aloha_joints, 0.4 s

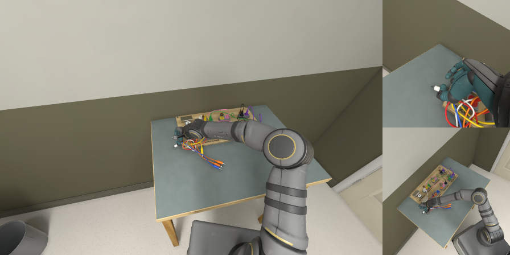R joints 14 50 56 97 114 -20 -124, 506 318 47, -14 32 -94, 91 41 0, 8, tips 14 25 90, 15 54 91, 5 36 62. Torso joints 540. Base. Camera 20 171 654, 69 10 -71, 15 -99 0
[0.239, 0.875, 0.977, 1.686, 1.996, -0.346, -2.159, 0.10, 0.014, 0.025, 0.090, 0.015, 0.054, 0.091, 0.005, 0.036, 0.062, 0.540, 0.000, 0.000, 0.000]

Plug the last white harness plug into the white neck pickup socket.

[0.216, 0.859, 0.940, 1.699, 1.970, -0.318, -2.105, 0.12, 0.014, 0.023, 0.091, 0.015, 0.056, 0.091, 0.005, 0.036, 0.063, 0.540, 0.000, 0.000, 0.000]
